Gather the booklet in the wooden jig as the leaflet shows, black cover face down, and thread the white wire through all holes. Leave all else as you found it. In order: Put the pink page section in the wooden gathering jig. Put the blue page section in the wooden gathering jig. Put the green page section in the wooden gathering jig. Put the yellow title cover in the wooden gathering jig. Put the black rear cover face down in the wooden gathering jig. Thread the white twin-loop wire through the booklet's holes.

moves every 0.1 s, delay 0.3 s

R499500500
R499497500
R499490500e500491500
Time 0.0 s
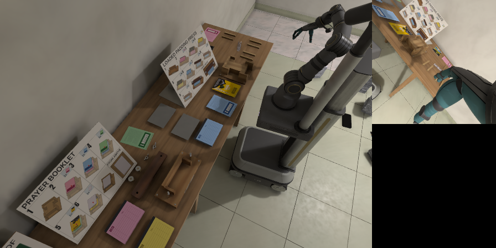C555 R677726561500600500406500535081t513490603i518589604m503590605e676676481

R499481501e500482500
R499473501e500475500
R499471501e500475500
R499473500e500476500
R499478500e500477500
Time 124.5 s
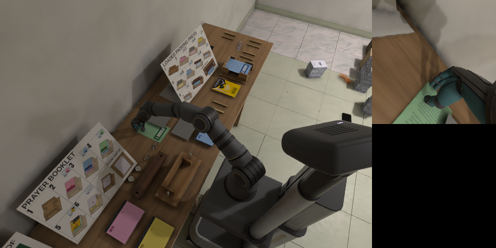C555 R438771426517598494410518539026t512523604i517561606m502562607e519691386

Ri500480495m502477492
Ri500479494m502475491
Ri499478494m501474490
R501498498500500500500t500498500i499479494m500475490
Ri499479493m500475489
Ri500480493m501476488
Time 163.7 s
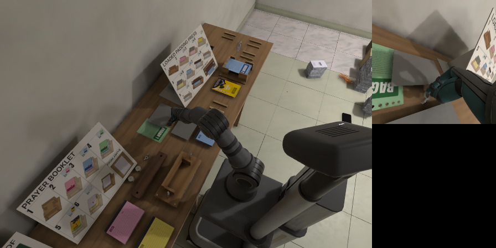C555 R482768443484598506470489595000t508540601i518539604m504543606e523670366

R477499462500513500500
R476499461500514500500
R476499461500514500500
R476499460501514500500
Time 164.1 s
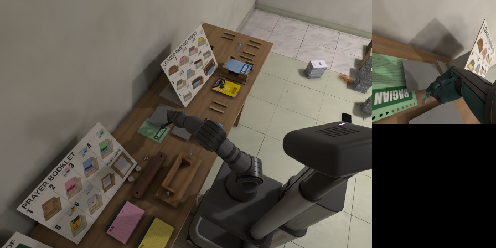C555 R476763433484598507481490598000t508540601i518539604m504543606e520669354

R477499460501514500500e490521456
R477500461500513500500e494520462
R479504464500513499500e494520471
R481509469500511499500e494521477
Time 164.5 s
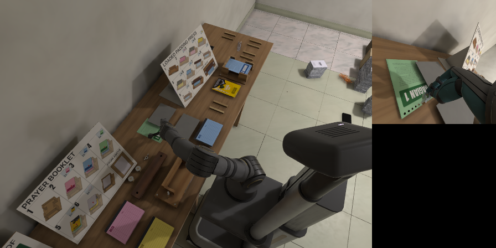C555 R468763418486598510499489599000t508540601i518539604m504543606e512676334

R488516480500507500500e492519487
R494520491
R499519498
R500513500
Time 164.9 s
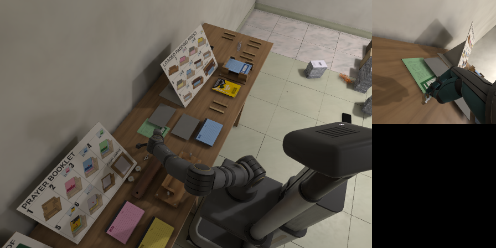C555 R460765405488598513514489598000t508540601i518539604m504543606e510683322

R501506501
hold
hold
R500500501
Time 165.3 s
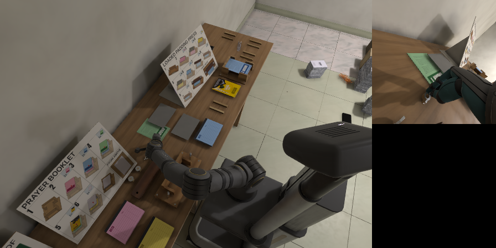C555 R459771403488598513516489598000t508540601i518539604m504543606e508688320

hold
Rt503508497i499495498m500500498
Rt501500500i500508502m500509500
Rt501500500i499508502
Rt501500500i498508501m500505499
Ri499508501
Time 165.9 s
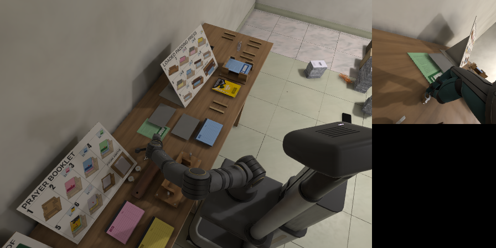C555 R459771404488598513515489598000t507540601i518540605m504544606e508688320

Ri500508501
Ri503508500
Ri502500500
Ri501498499
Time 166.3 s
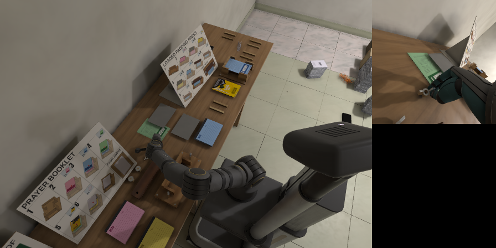C555 R459771404488598513515489598000t507540601i517550607m503552605e508688320

hold
Ri499500499
hold
hold
